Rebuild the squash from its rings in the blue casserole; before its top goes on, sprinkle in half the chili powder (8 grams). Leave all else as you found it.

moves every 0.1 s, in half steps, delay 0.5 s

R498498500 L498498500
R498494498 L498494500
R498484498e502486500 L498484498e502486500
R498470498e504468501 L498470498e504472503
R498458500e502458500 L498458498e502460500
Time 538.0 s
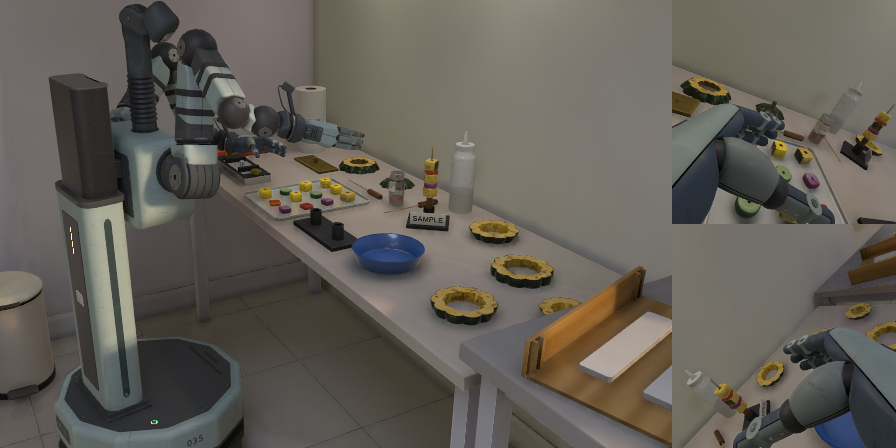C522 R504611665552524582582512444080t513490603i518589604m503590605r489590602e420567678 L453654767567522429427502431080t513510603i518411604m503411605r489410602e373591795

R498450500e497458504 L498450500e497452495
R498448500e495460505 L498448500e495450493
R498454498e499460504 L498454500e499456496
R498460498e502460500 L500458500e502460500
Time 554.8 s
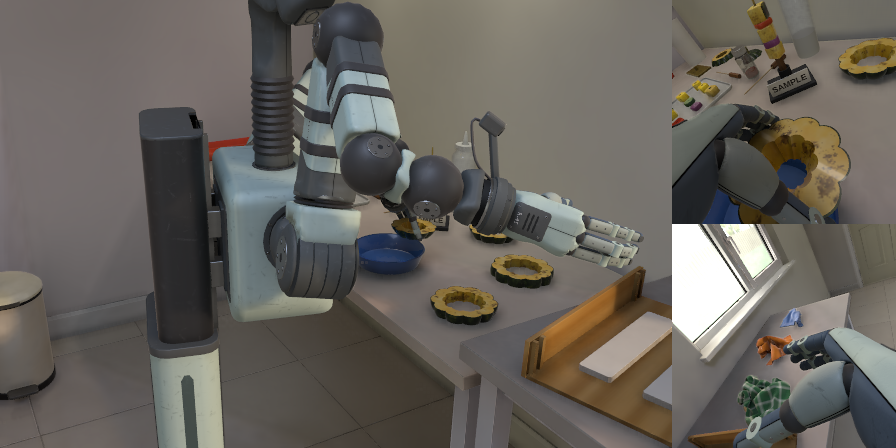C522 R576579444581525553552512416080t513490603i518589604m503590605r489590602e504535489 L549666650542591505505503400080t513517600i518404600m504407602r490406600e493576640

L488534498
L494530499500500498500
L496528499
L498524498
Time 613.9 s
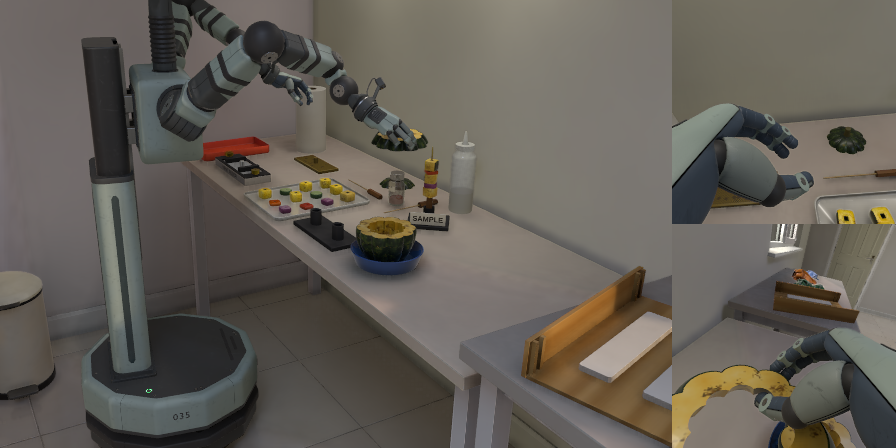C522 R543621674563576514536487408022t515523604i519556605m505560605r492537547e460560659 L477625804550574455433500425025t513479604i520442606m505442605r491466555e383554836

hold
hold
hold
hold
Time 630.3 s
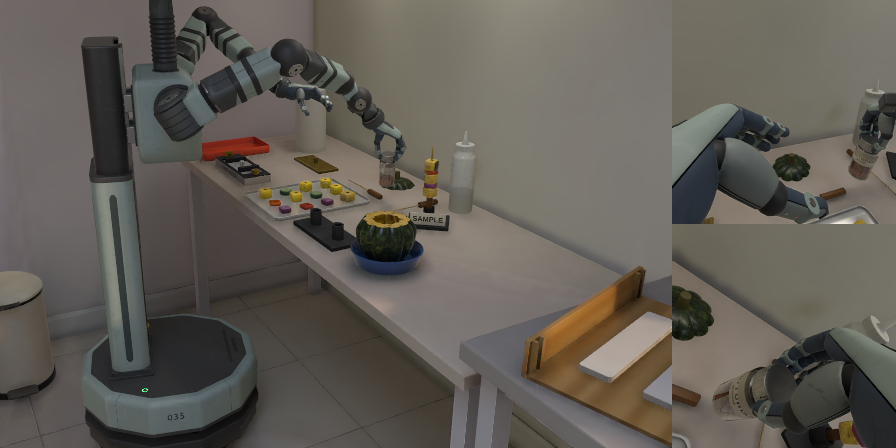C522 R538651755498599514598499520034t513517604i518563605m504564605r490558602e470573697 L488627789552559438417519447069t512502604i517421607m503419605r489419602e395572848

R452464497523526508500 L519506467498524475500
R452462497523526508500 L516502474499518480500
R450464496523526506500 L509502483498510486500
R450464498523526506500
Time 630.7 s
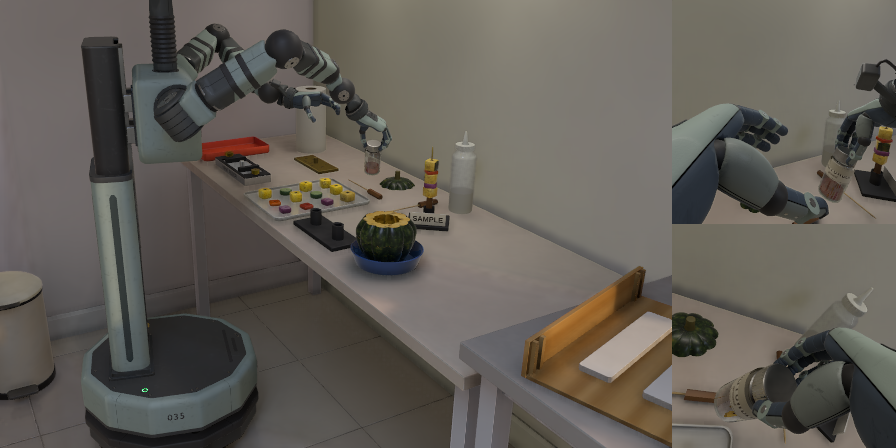C522 R526642756498594534600503497034t512517604i518563605m504564605r490558602e467566686 L494628780551546427415537464070t512502604i517419605m503419605r489419602e406587850

R450464498523526508500
R452466499521524507500 L498498498
R456468497521524505500
R466476499516518504500
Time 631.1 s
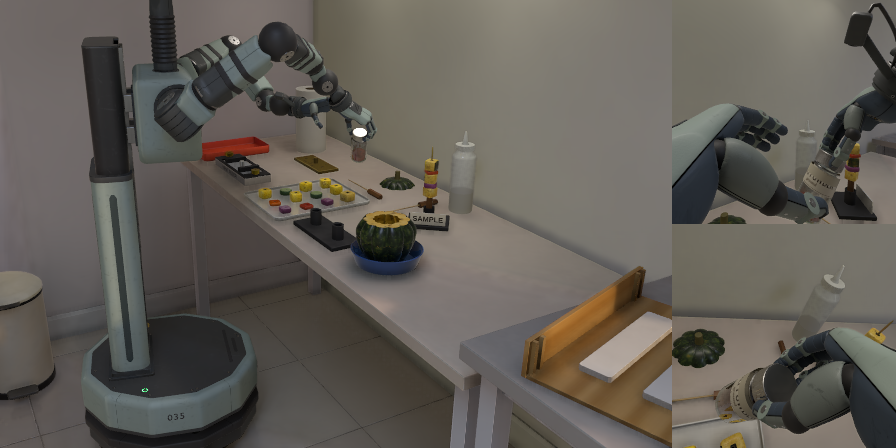C522 R515634756502586550597510478034t512517604i518563605m504564605r490558602e464561681 L498629774546537419417551476070t512502604i517419605m503419605r489419602e415594848

R478484499510512503500
R488492498
hold
R498498498502500500500
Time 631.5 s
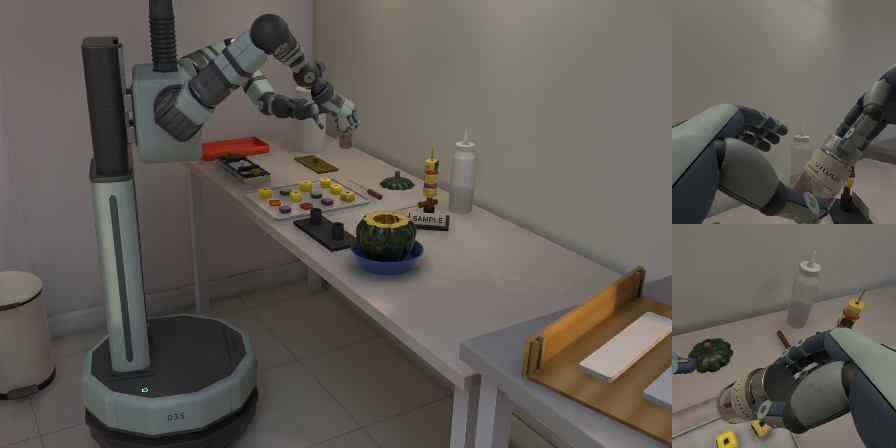C522 R506627756508578562592519465034t512517604i518563605m504564605r490558602e461557678 L498629773546535418418552477070t512502604i517419605m503419605r489419602e415594848

hold
hold
hold
hold
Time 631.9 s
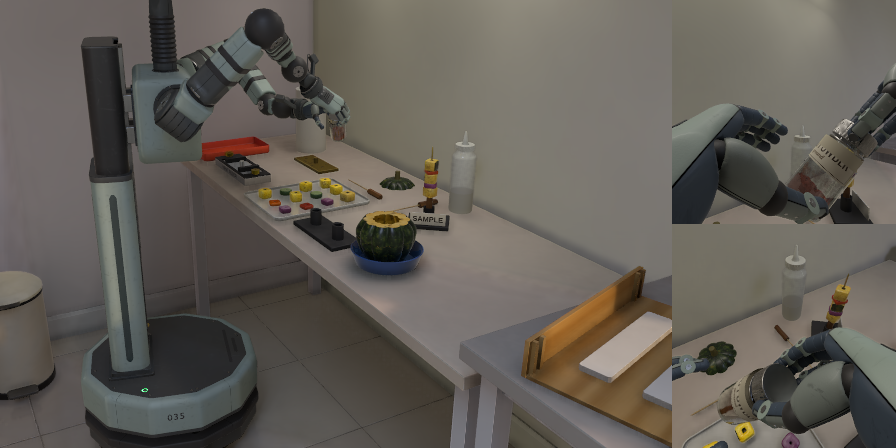C522 R501623756513573567587524457034t512517604i518563605m504564605r490558602e458555678 L498630773546535418418552477070t512502604i517419605m503419605r489419602e415594848

hold
B500499498
B500498496
R498498498 B500498495
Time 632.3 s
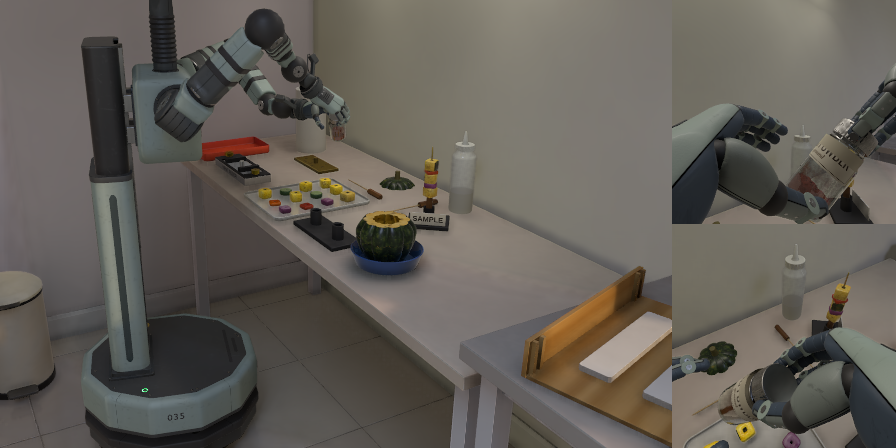C522 R501623756513572568587525457034t512517604i518563605m504564605r490558602e458555678 L498630773546535418418552477070t512502604i517419605m503419605r489419602e415594848

B500498494
B501497492
B501496490
B501495489
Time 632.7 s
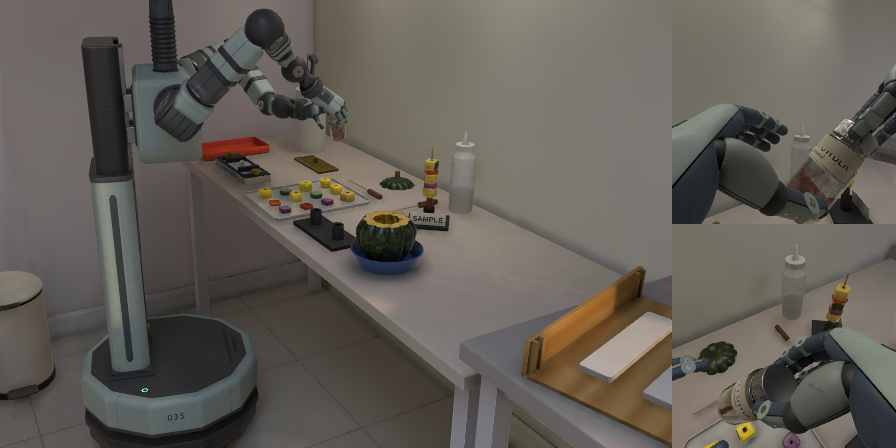C522 R501623756513572568587525457034t512517604i518563605m504564605r490558602e458555677 L498630773546535418418552477070t512502604i517419605m503419605r489419602e416594847

B500495488
B500495487
B500494486
B501493485
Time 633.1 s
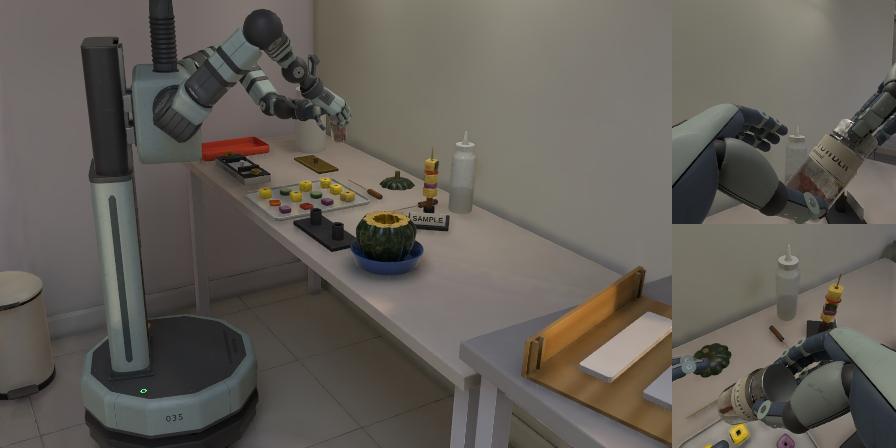C522 R502623752515572567586524455034t512517604i518563605m504564605r490558602e458555674 L500629769544535417417552479070t512502604i517419605m503419605r489419602e419594845

B501493485
B501494484
B501493483
B501493483
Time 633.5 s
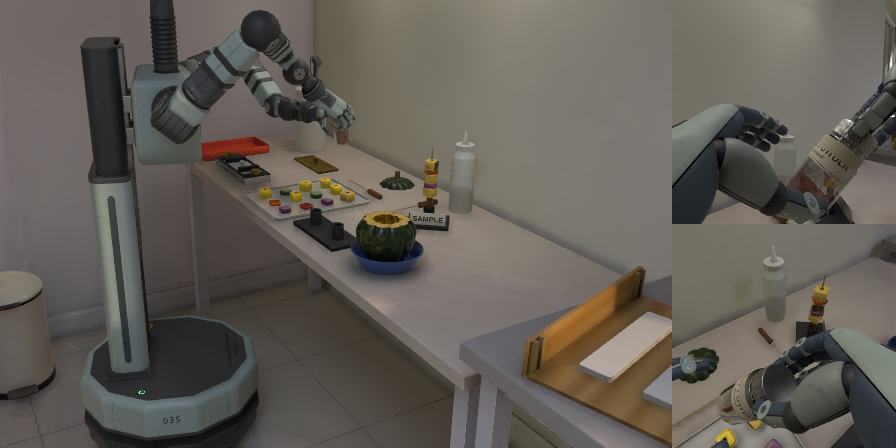C522 R504623745517572567584525452034t512517604i518563605m504564605r490558602e456555668 L502630762540535416417552482070t512502604i517419605m503419605r489419602e425594841

R498498498 B500493483
B500493483
B501493483
B501493483
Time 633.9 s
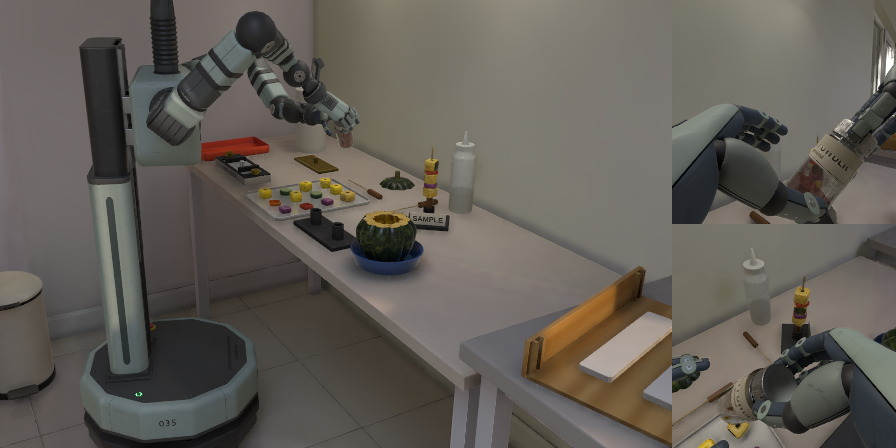C522 R506624737520572566582525448034t512517604i518563605m504564605r490558602e455555663 L504630754537535414416552485070t512502604i517419605m503419605r489419602e429594837

B501493483
B501493484
B500494485
B500494486
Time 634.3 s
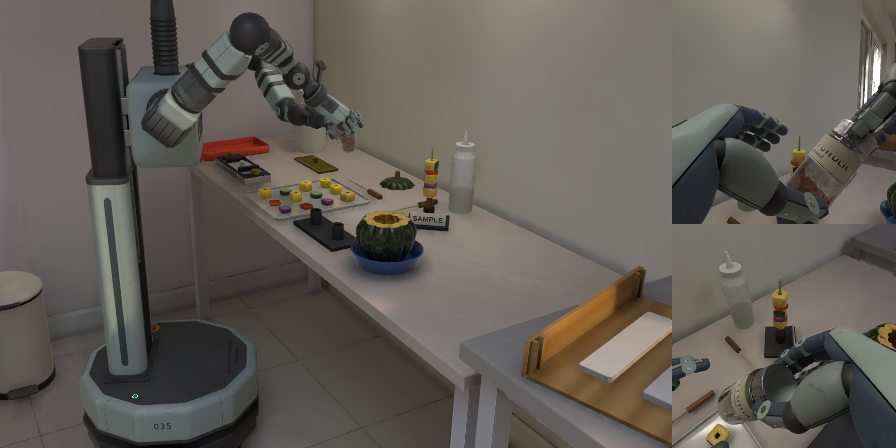C522 R507623727523572565579525444034t512517604i518563605m504564605r490558602e452555656 L506630744532535412415552490070t512502604i517419605m503419605r489419602e436594831

B501495487
B501495488
B500495489
B500496491
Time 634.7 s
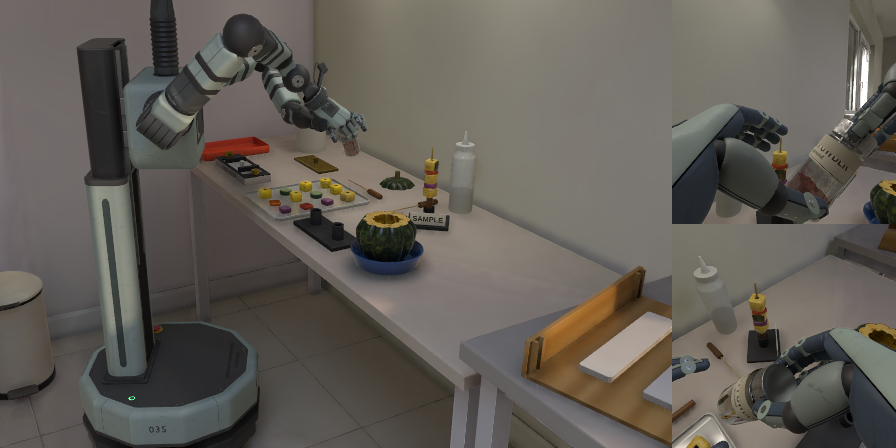C522 R508624716527572563576525440034t512517604i518563605m504564605r490558602e449555648 L509630733527535411415552495070t512502604i517419605m503419605r489419602e444594823

B500497492
B500497493
B500498495
B501499496
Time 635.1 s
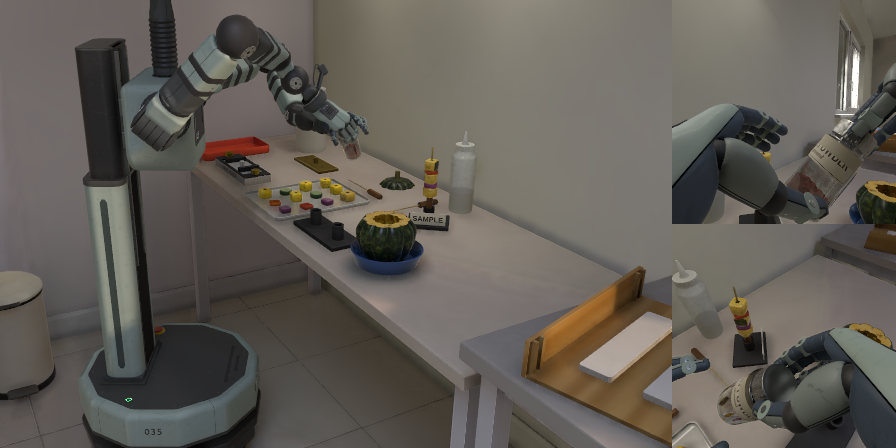C522 R508623710529572562574525437034t512517604i518563605m504564605r490558602e447555644 L509629726524535410415552498070t512502604i517419605m503419605r489419602e447594819

hold
hold
B500499499
B500498497
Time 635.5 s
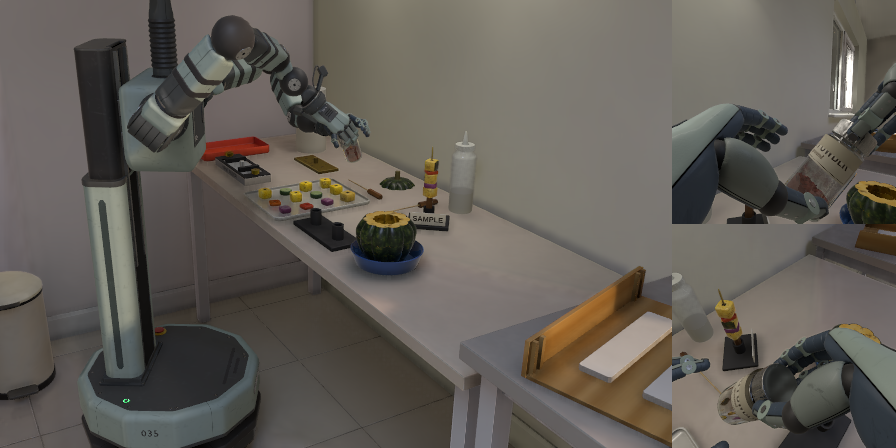C522 R508623704531572562572525435034t512517604i518563605m504564605r490558602e445555640 L510630721521535409415552500070t512502604i517419605m503419605r489419602e450594816

B500498495
B500497493
B500496492
B500496491
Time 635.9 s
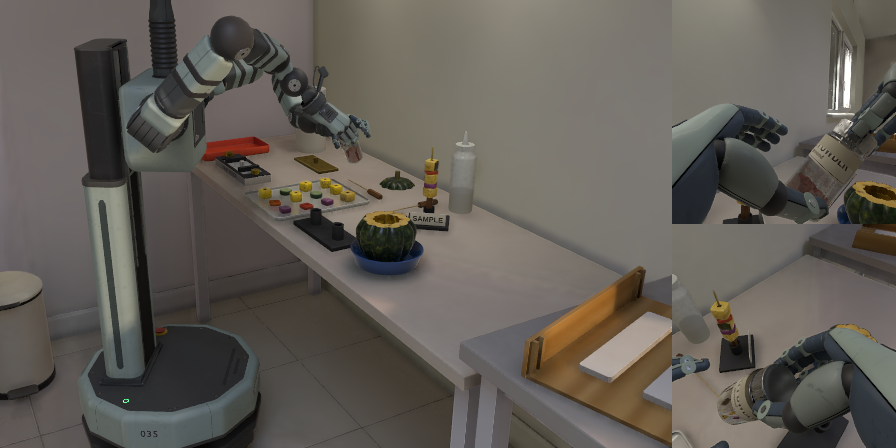C522 R508624703531572561571525435034t512517604i518563605m504564605r490558602e445555640 L510630720521535409415552501070t512502604i517419605m503419605r489419602e451594815

B501496489
B501495487
B500494486
B500494486
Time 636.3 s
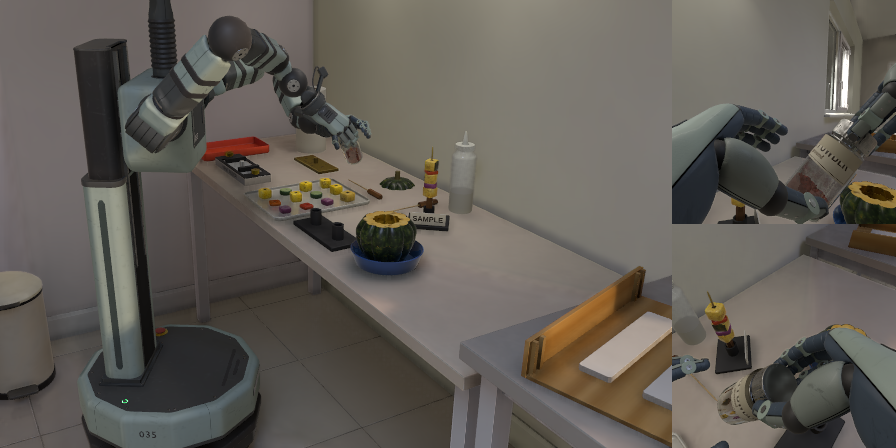C522 R508623700532572561570525433034t512517604i518563605m504564605r490558602e443555637 L510630717519535408415552502070t512502604i517419605m503419605r489419602e453594812

B501494485
B501493484
B501493483
B501493483
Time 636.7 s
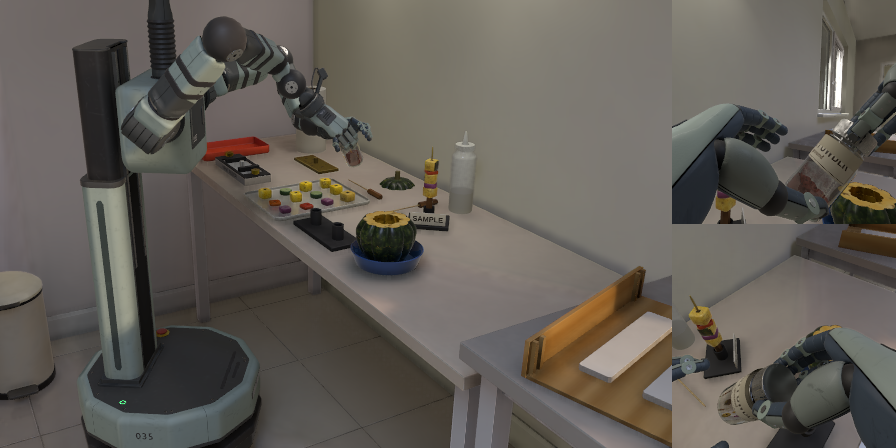C522 R508623694534572560568524431034t512517604i518563605m504564605r490558602e441555634 L510630711517535408415552505070t512502604i517419605m503419605r489419602e456594809

B501493483
B500493483
B500493483
B501493484
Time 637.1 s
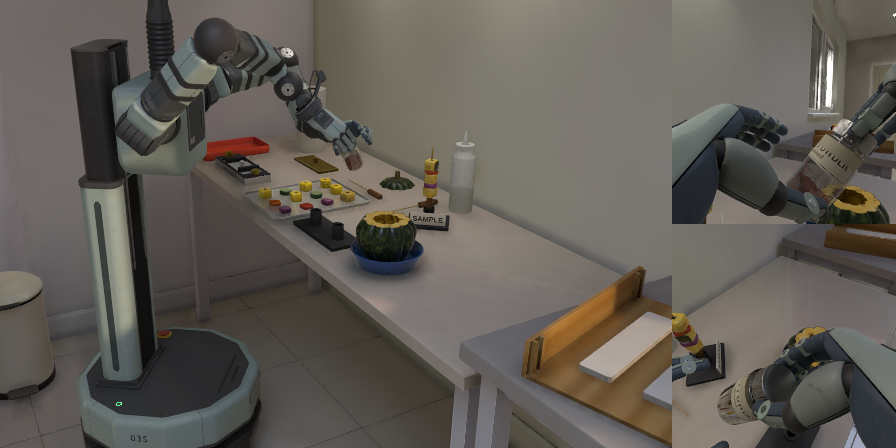C522 R507623685537572558565525428034t512517604i518563605m504564605r490558602e438555628 L510629702512535407415552509070t512502604i517419605m503419605r489419602e461594802

B501493484
B501494485
B500494486
B500495487
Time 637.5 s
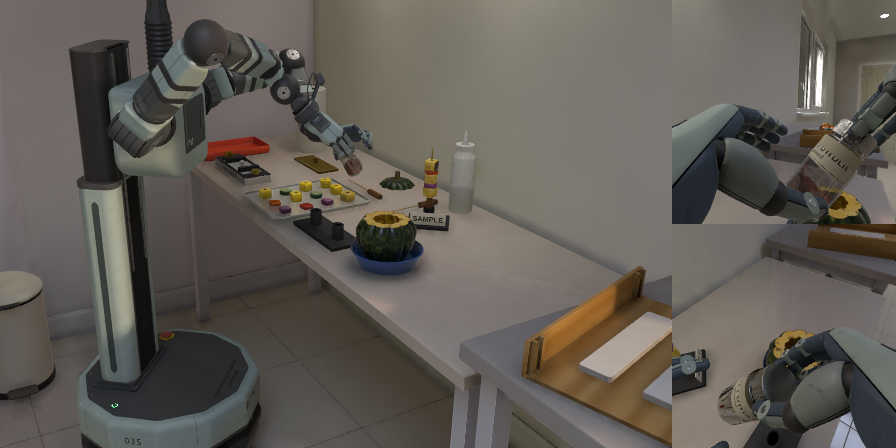C522 R505624674540572556561525424034t512517604i518563605m504564605r490558602e432555620 L510630691507535407416552514070t512502604i517419605m503419605r489419602e467594793

B500495488
B501496489
B501496491
B500497492
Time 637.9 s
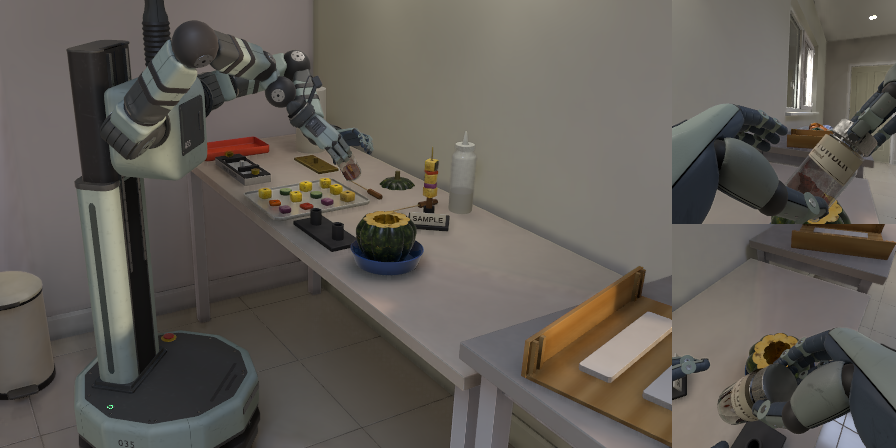C522 R504624666543572554557525422034t512517604i518563605m504564605r490558602e429555616 L509630682503535407417552517070t512502604i517419605m503419605r489419602e470594787

B500497494
B500498496
B500499497
hold
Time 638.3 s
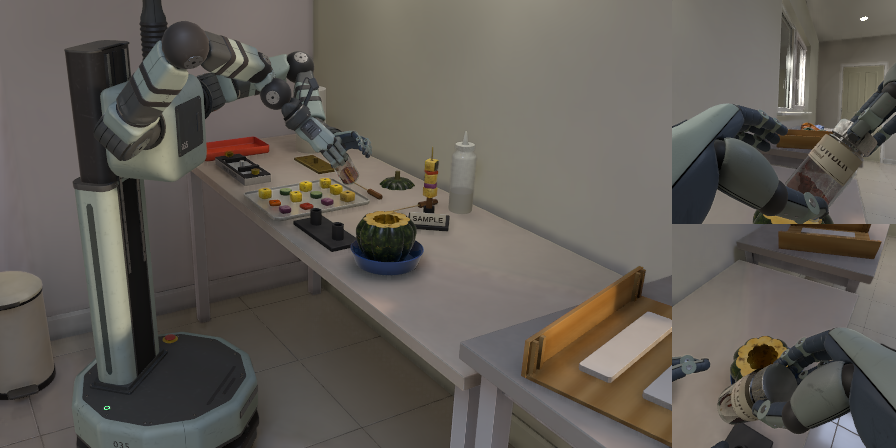C522 R502623659545572552554525419034t512517604i518563605m504564605r490558602e425555612 L507629675499535407417552521070t512502604i517419605m503419605r489419602e473594780

hold
hold
R496498499502502502500
R496498497510516512500 L495502491
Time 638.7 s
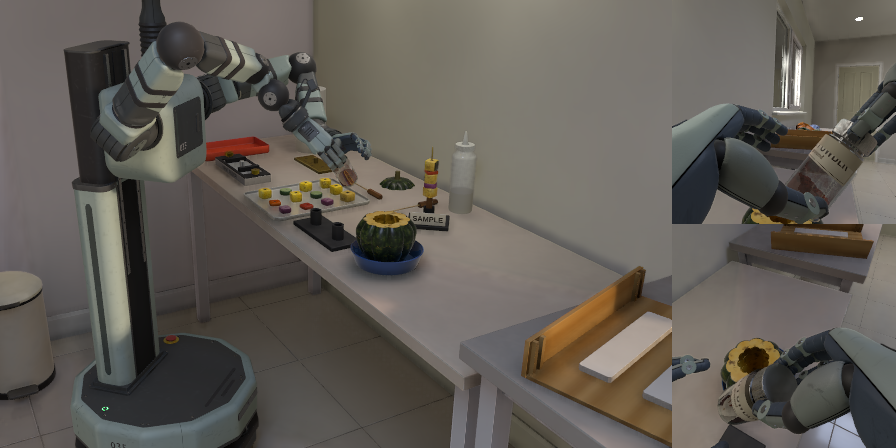C522 R501623656546572552553525419034t512517604i518563605m504564605r490558602e423555610 L507630671497535407418552522070t512502604i517419605m503419605r489419602e474594778

R498498498521532521500 L493506481
R498500498529546533500 L493512469
R498502498534556540500 L492516458
R496502497538562542500 L493516454500502500500
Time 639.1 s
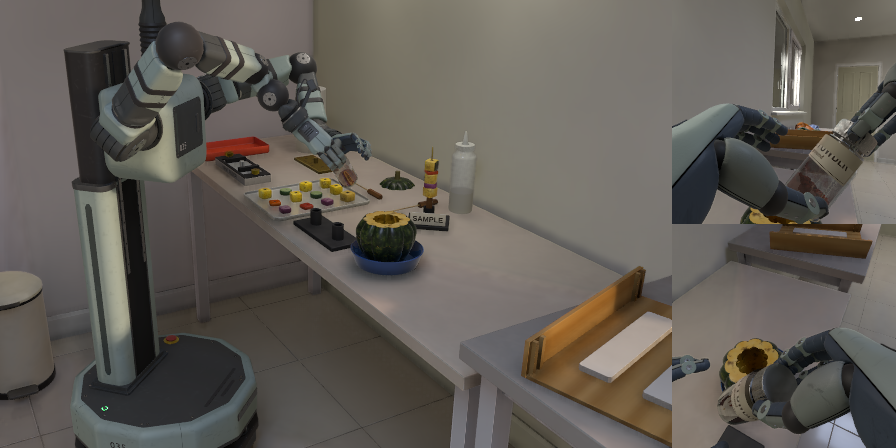C522 R501624655546573551552525418034t512517604i518563605m504564605r490558602e423555610 L507630671497535407418552522070t512502604i517419605m503419605r489419602e474594778

R494500497538560542500 L494516459
R494500499533550537500 L494512463
R496500499526538528500e516510515 L495510465
R496498499514522514500 L496510471
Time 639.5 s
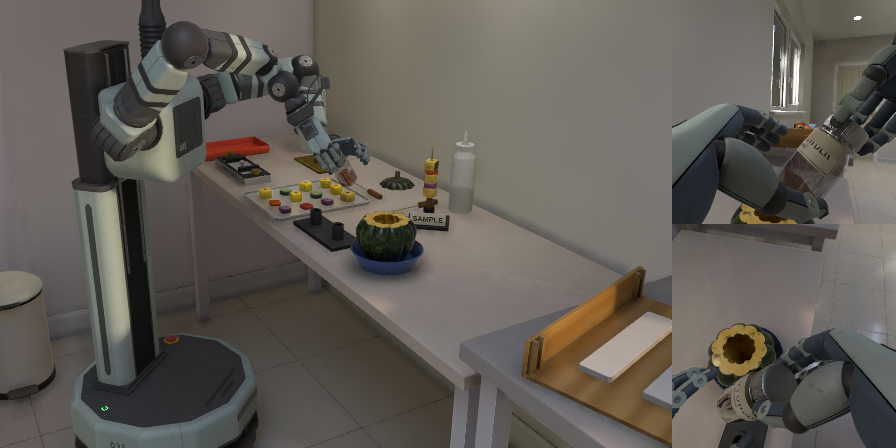C522 R501624655546572551521547414034t512517604i518563605m504564605r490558602e426555613 L506632666497536407418552522070t512502604i517419605m503419605r489419602e476595774

L497506479
L496502489
L496500497
hold
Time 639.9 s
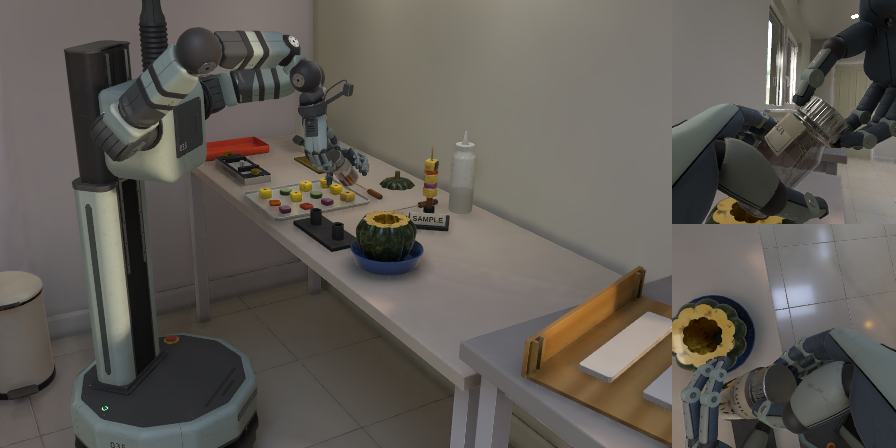C522 R501624655546573551471567432034t513517604i518563605m504564605r490558602e431558617 L505635657496535407418552523070t512502604i517419605m503419605r489419602e480598765

L498498500
hold
hold
Lt500496500i500503500m500502500r500502500
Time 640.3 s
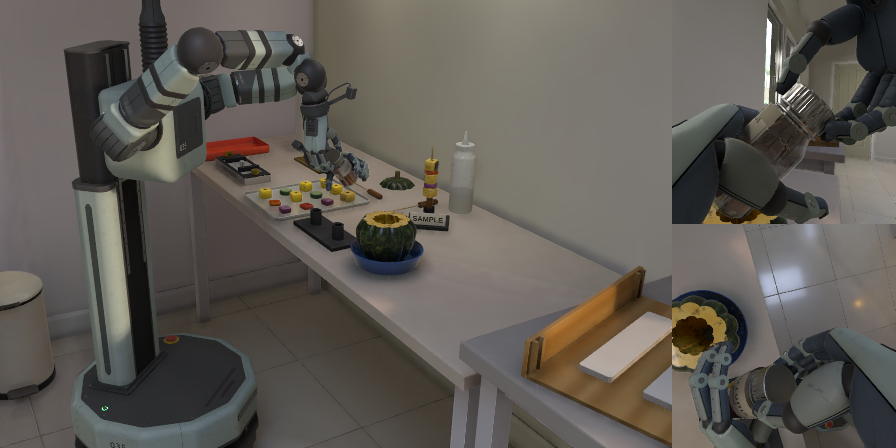C522 R500624655546572551464568436034t513517604i518563605m504564605r490558602e432558618 L505637653496535407418552523070t512502604i517419605m503419605r489419602e482600761

Lt500493500i500506500m500505500r500505500
Lm500505500
Lt500493500i500506500m500505500r500505500
Lt500494500i500506500m500505500r500505500
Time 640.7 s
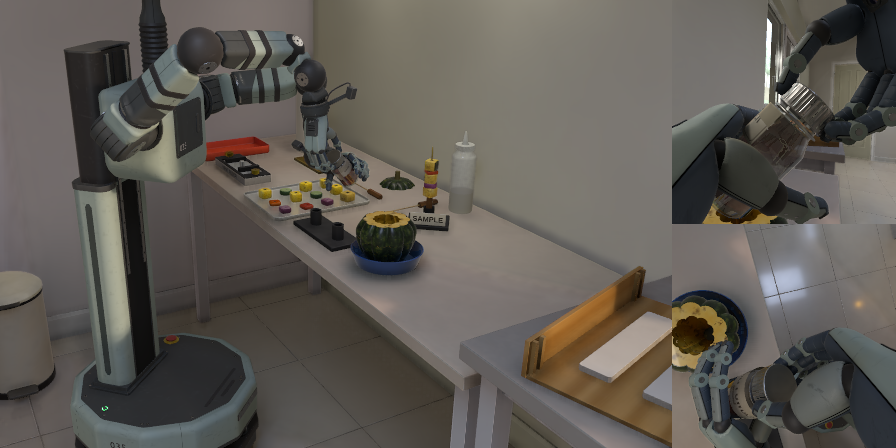C522 R500624655546572551464568436034t513517604i518563605m504564605r490558602e432558618 L505637653496535407418552523070t512502604i517419605m503419605r489419602e482600760

Lt500494500i500506500m500505500r500505500
Lt500495500i500506500m500505500r500505500
Lt500495500i500505500m500505500r500505500
Li500505500m500505500r500505500
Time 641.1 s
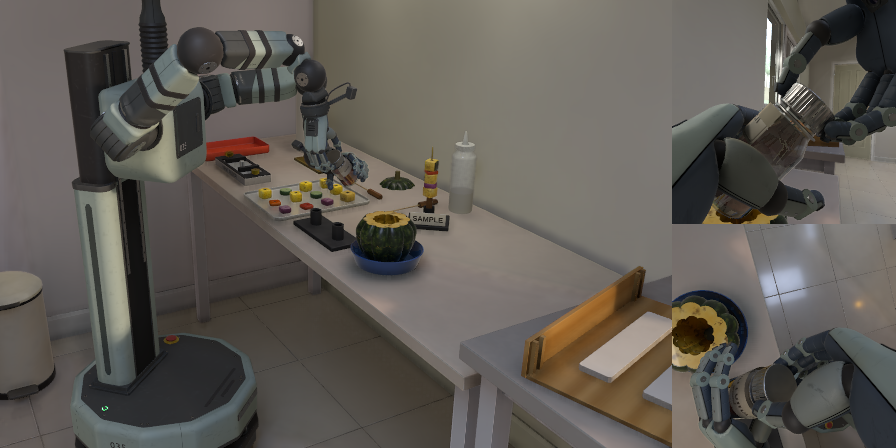C522 R500624655546572551464568436034t513517604i518563605m504564605r490558602e432558618 L505637653496535407418552523059t512496604i517425605m503423605r490423602e482600760

Lt500496500i500505500m500505500r500505500
Lt500497500i501505500m500505500r500505500
Lt500497500i501505500m500505500r500505500
Lt500496500i500504500m500505500r500505500
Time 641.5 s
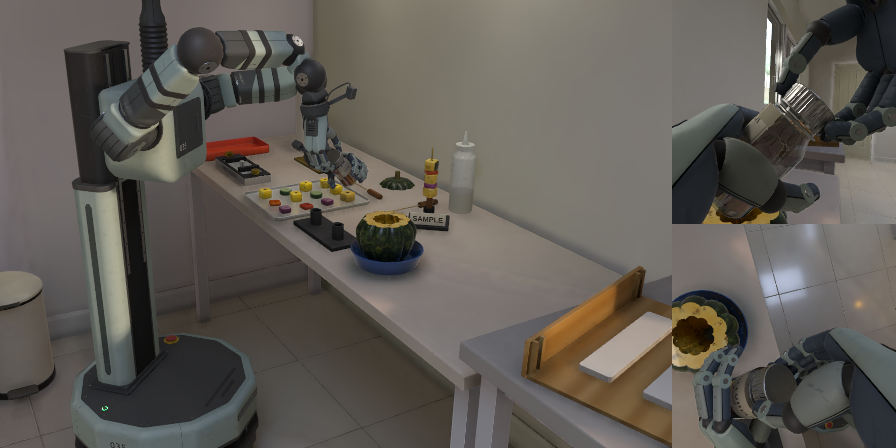C522 R500624655546572551464568436034t513517604i518563605m504564605r490558602e432558618 L505637653496535407418552523046t512489604i517432605m503429605r490429602e482600760

Li500504500m500505500r500505500
Lt500497500i500504500m500505500r500505500
Lt500502500i500504500m500505500r500505500
Li500499500m500505500r500505500
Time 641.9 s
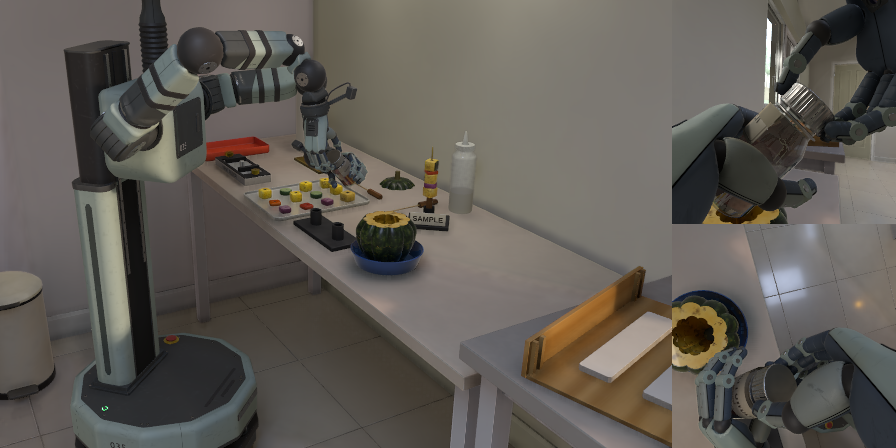C522 R500624655546572551464568436034t513517604i518563605m504564605r490558602e432558618 L505637653496535407418552523035t512485604i518438605m503436605r490436602e482600760

Lm500505500r500505500
Lm500505500r500505500
Lm500505500r500505500
Lm500505500r500505500
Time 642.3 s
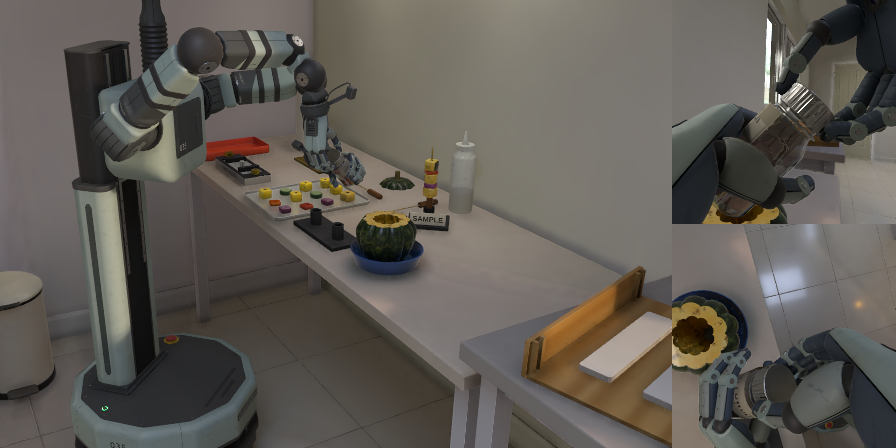C522 R500624655546572551464568436034t513517604i518563605m504564605r490558602e432558618 L505637653496535407418552523028t512482604i518442605m503441605r490441602e482600760

Lm500505500r500505500
Lm500505500r500505500
Lm500505500r500505500
Lm500505500r500505500
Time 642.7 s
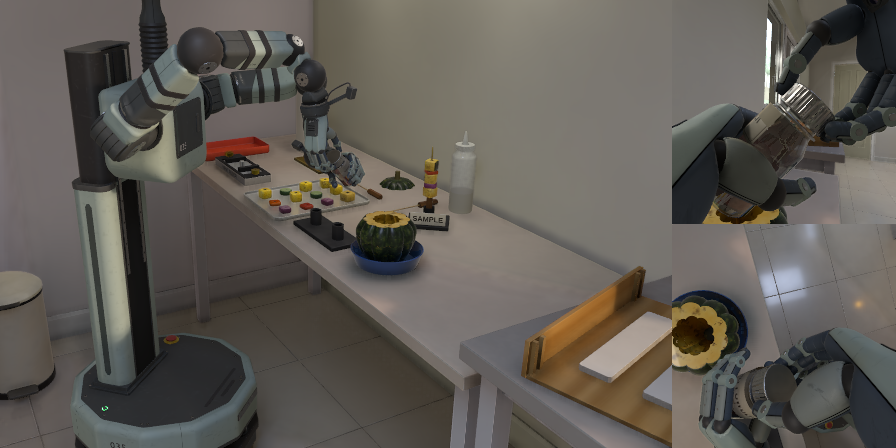C522 R500624655546572551464568436034t513517604i518563605m504564605r490558602e432558618 L505637653496535407418552523028t512485604i518441605m503448605r490448602e482600760

Lt501492499i500504499m500502499r500499500
Lt502475494i499513497m500505497
Lt500496500i500502500m500502500r500502500
Lt500495500i500502500m500501500r500500499
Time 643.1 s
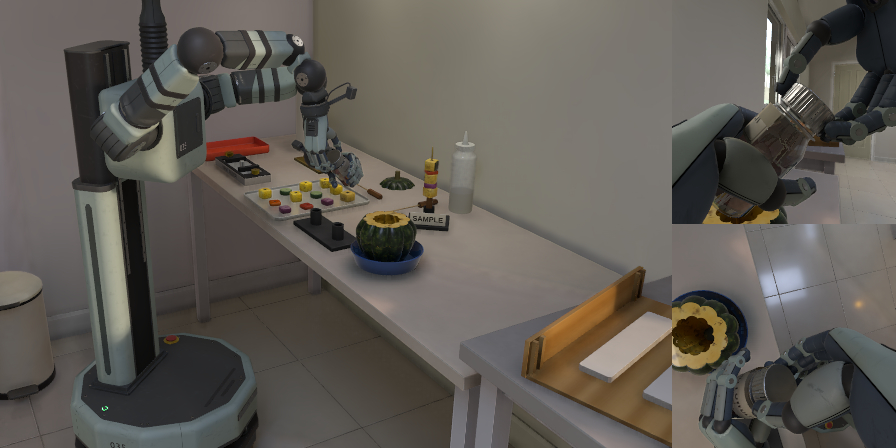C522 R500624655546572551464568436034t513517604i518563605m504564605r490558602e432558618 L505637653496535407418552523025t512485604i518441605m503454605r490454602e482600760

Lt502483495i500510497m501504498r500503498
Lt504465483i499520492m501509494r500498500
Lt504465482i499520492r501504498
Lt503471485i500515494r501506498
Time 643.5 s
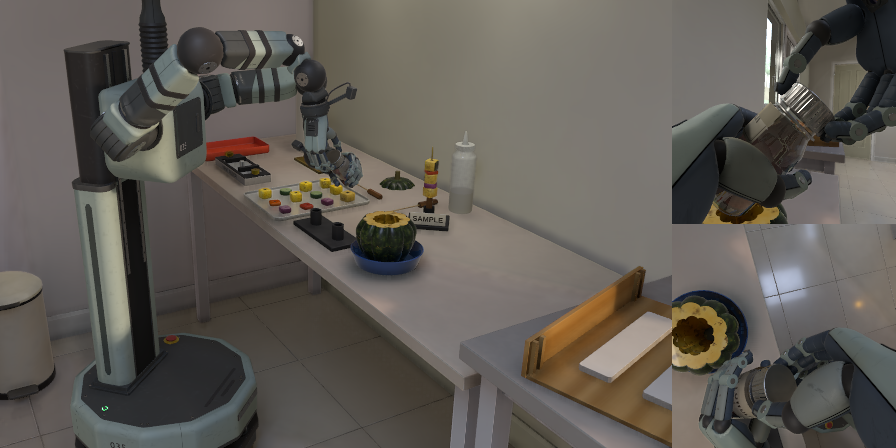C522 R500624655546572551464568436034t513517604i518563605m504564605r490558602e432558618 L505637653496535407418552523009t513475603i517446604m503459604r490454603e482600760

Lt503476489i501512496m501504498r501507497
Lr500503499
Lt503474487m501503499r500499500
Rt500521495i500488498m500492498
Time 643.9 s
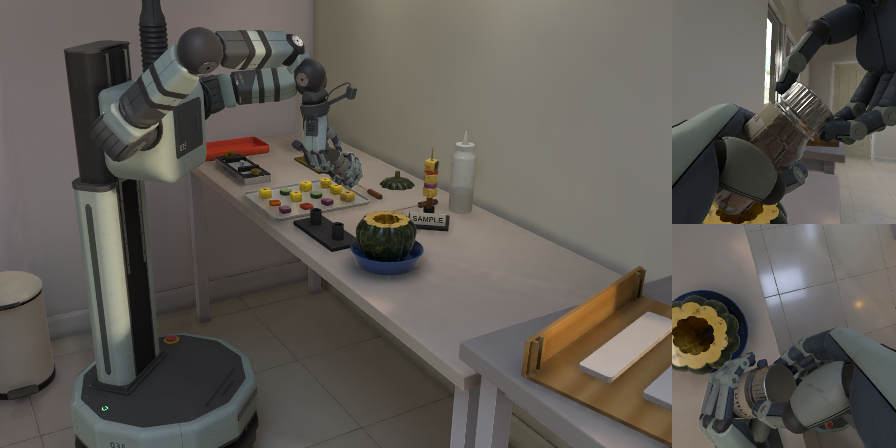C522 R500624655546572551464568436034t513517604i518563605m504563605r490558602e432558618 L505637653496535407418552523000t514468600i516451602m504463601r490455602e482600760

Rt500525493i500485497m500491497
Rt503537485i500478494m500487496 Li498510497r500503499
R498500498498498498500t504540482i499476492m501486495
R498500498493488491500t505541482i499475492m501484495r500498500
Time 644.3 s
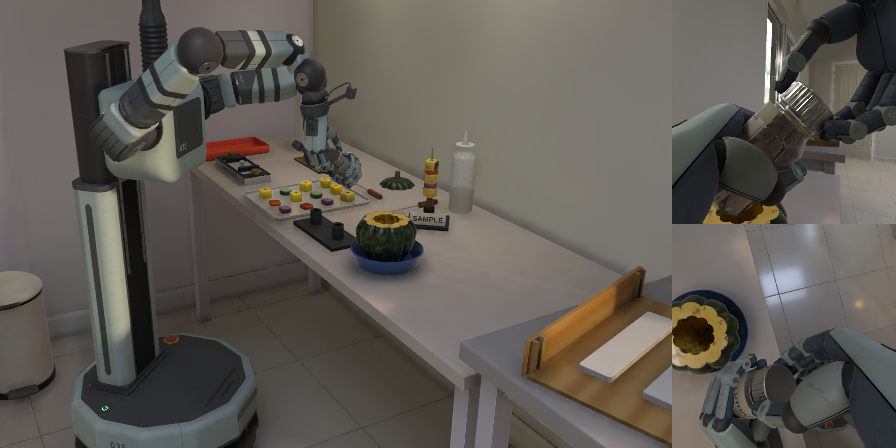C522 R500624655546572551464568436034t513517604i518563605m504563605r490558602e432558618 L505637653496535407418552523000t514471601i518452601m504464601r490460600e482600760

R498498498486478484500 Li500511496r500499500
R498498498483472481500t504540481
R500498498481472479500
R500498498481472479500 Lt502473487i499510497m499504497r500502499
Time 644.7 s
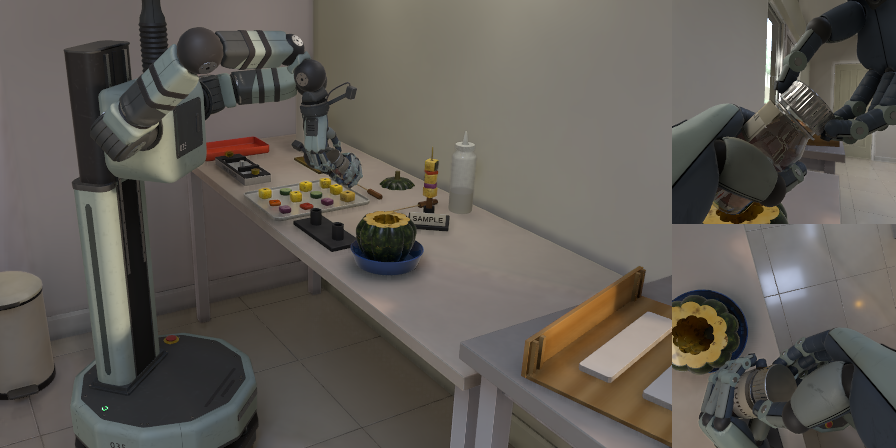C522 R500624655546572551464568436032t512517604i519562605m503563605r490558602e432558618 L505637653496536407418552523000t514471601i518452601m505463601r490459600e482600760

R500498498481472479500
R501498496483472479500
R501498496483472479500
R500498498481472479500
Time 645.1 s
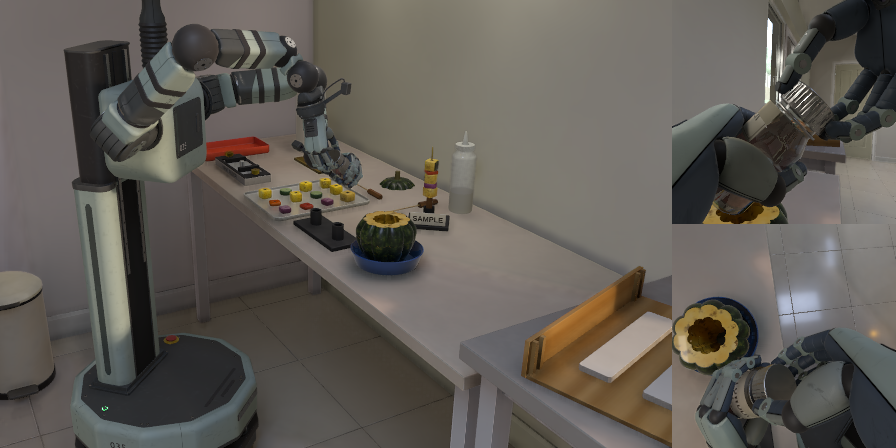C522 R500624655546572552487563424031t513518604i520561605m503563605r490556602e429556617 L505637653497536407418552523000t514471601i518452601m505463601r490458600e482600760

R498498498483474481500t507540481m501484494r500493498 Lt501473487m500504498r500500501
R498498498490484488500
hold
Rt507541481r500499500 Lm500504498r500499501
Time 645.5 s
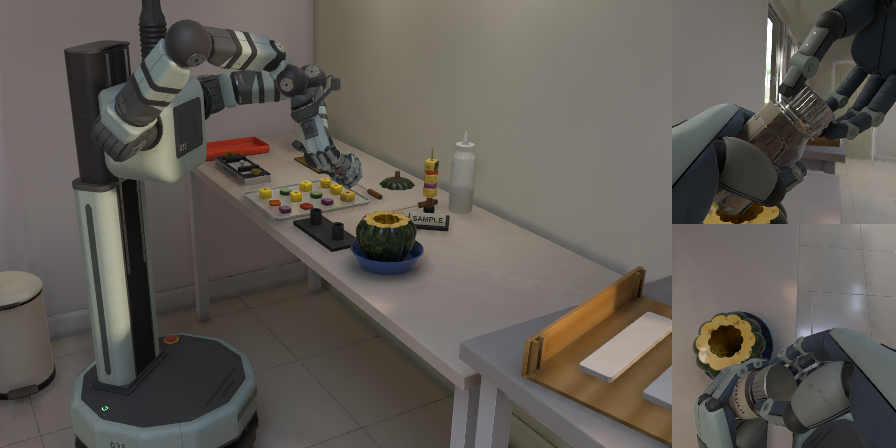C522 R501624655546572552510554416031t511518604i521560605m503563605r490556602e426555616 L505637653496536407418552523000t514471601i518451602m504464600r490459599e482600760

Rr500501500
R500498498496498497500t507539483i496478492m501486495
R500498498486482486500t506534487i496481494m501487496
R500496498476462472500t506531489i497483495m501488496r500498499
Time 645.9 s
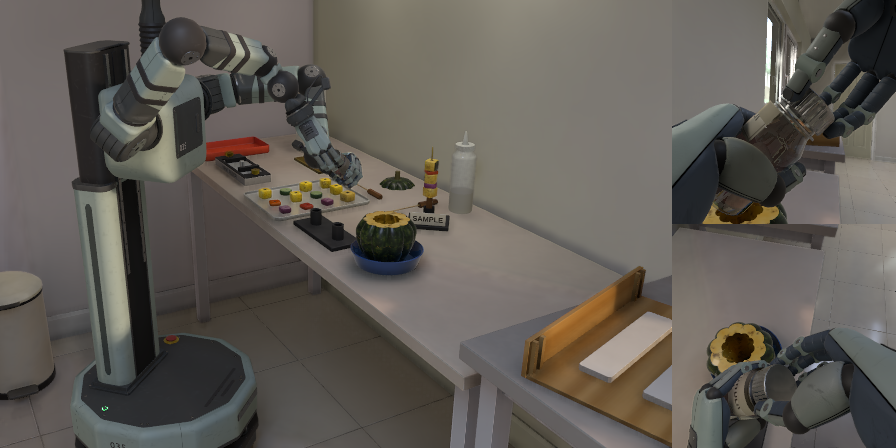C522 R501624655546572552528544415031t511518604i521560605m503562605r489554602e424553614 L505637653496536407418552523000t513470601i518451602m504464600r490458600e482600760

R501496496466444458500t505529491i499484496m501489497
R503496496457432449500t504527491i499485496m501491497
R502494498455430449500t503524493i499488497m500493498 Lt501474488i499510497m500505497r500500499
R502496500457434451500t502524494e477528438
R500496500461438453500t501524494i500489497e475520450 Lr501502499
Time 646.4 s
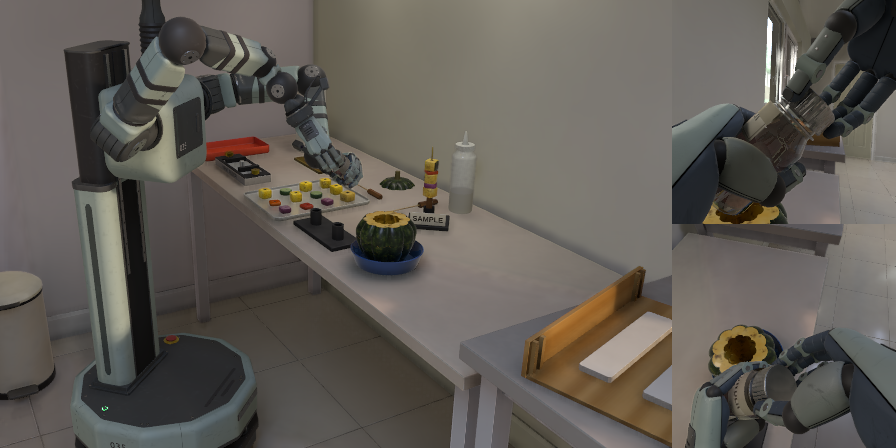C522 R501624655545573551539535415032t512517604i518561605m503562605r489555602e422553613 L505637653496535407417552523000t513470601i518451602m504464600r490457601e482600760

R500494502464442456500m501494498e480518460 Lm500505497r501504498
R500492502466444458500
R500494500464440456500e496556445
R502494498463438452500
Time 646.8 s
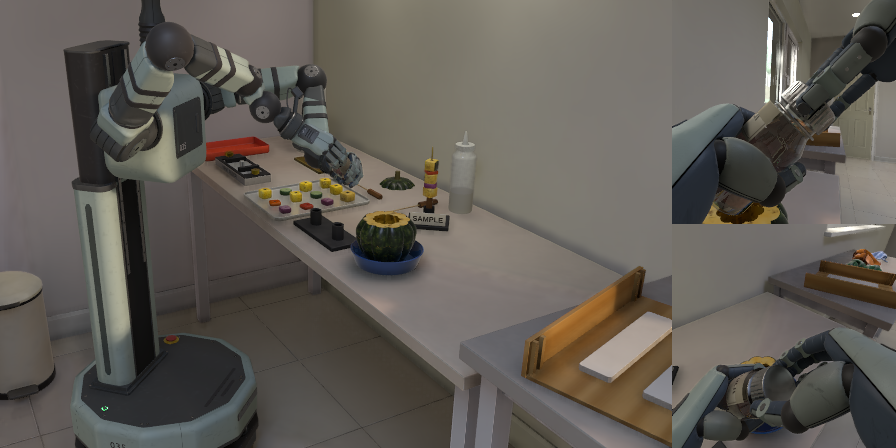C522 R501624655545573552581491443032t515516605i517561605m503561605r489553601e418557601 L505637653496535407417551523000t513470601i517451602m504464600r490457601e482600760

R500492500459434449500t499525494
R500492502456428447500
R500492502454424442500 Lm500506497r500500501
R498494502454424442500
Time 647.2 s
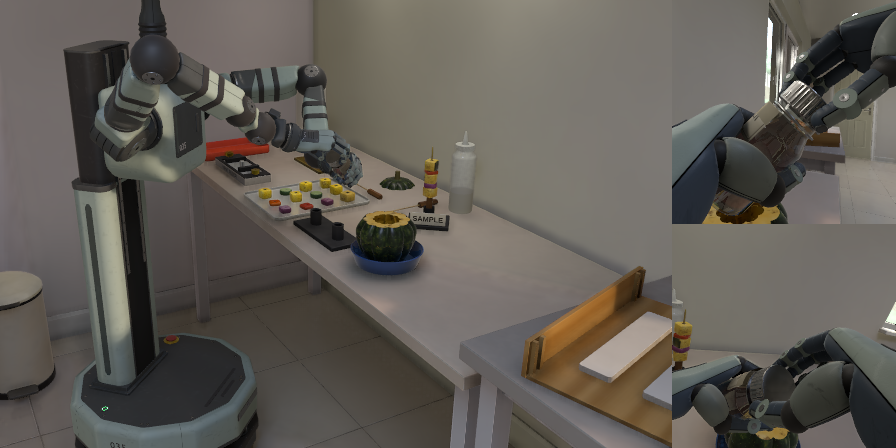C522 R501623656545573551588454489033t515515605i518560605m503560605r489553601e414564591 L505636653496535406417552523000t513470601i517451602m504465600r490460599e482600761

R498496502452424442500
R498494502452422444500 Lt500474489i500511497m500506496r500499500
R497494504452422444500t497525494i499489498
R497496504454422444500
